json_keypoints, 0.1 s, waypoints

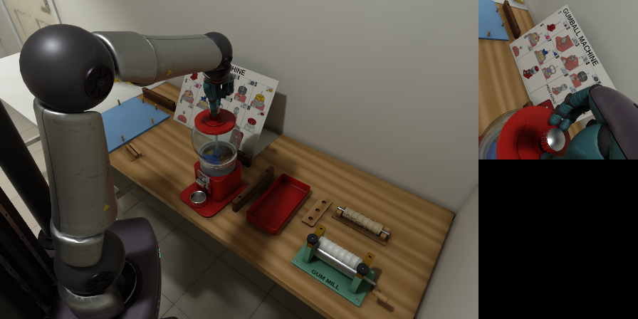R 333 412 325, 0 -1 -100, 16 99 -1, 35, tips 15 22 125, 24 72 125, 6 71 125, -10 40 66, -22 40 59. Base. Camera 264 -356 823, 13 73 -67, 98 -18 0
{"arm": {"points": [332.4, 413.4, 444.6, 328.6, 385.1, 324.9, 337.3, 439.0, 324.4], "thumb": [15.1, 21.9, 124.5], "index": [23.7, 71.6, 125.1], "middle": [6.0, 71.3, 125.2], "ring": [-9.8, 40.2, 65.7], "little": [-21.6, 39.5, 59.1]}, "base": [0.0, 0.0, 0.000]}

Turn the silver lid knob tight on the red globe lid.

{"arm": {"points": [332.7, 411.9, 444.9, 350.9, 391.1, 324.9, 315.8, 433.7, 324.9], "thumb": [14.4, 22.0, 124.5], "index": [23.8, 72.6, 126.0], "middle": [6.0, 71.3, 125.3], "ring": [-9.8, 40.2, 65.0], "little": [-20.8, 39.6, 59.3]}, "base": [0.5, -0.7, 0.000]}
